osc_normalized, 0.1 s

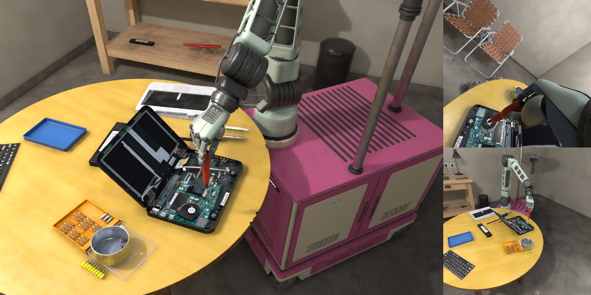R 682 283 956, 11 -2 -99, 91 41 10, 3, tips 14 33 104, 16 62 108, 5 34 54, -8 32 49, -18 32 45. Camera 917 862 1523, -32 -68 -66, -91 42 0

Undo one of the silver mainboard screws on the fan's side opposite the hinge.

[0.002, 0.006, -0.001, 0.001, 0.004, -0.224, 1.00, 0.000, 0.000, 0.000, 0.000, 0.000, 0.000, 0.000, 0.000, 0.000, 0.000, 0.000, 0.000, 0.000, 0.000, 0.000]
